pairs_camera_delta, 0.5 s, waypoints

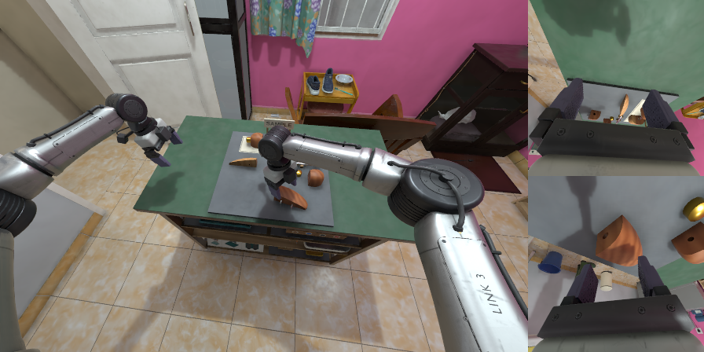R 65 37 585, 20 71 67, 73 -56 38, 64. L -323 -84 608, 26 57 78, 12 -82 56, 94. Camera 598, 0 -56 -83

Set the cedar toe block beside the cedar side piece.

R: position x=+48 y=+2 z=+5 rotation rx=-0.2 ry=-19.4 rz=-28.2 grip=+14 | L: position x=+0 y=+0 z=+0
